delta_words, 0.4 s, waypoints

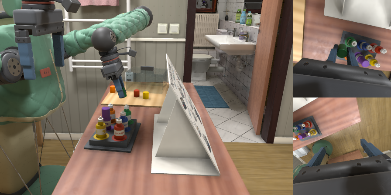R -220 135 573, 0 100 0, -19 0 -98, 110. L -90 323 958, 30 95 -2, -10 1 -100, 28. Camera 453, 0 34 94, 100 -1 0

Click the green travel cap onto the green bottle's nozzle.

R right 1 tipaway 0 L right 11 down 5 near 44 tipnear 1 tipright 3 close 10
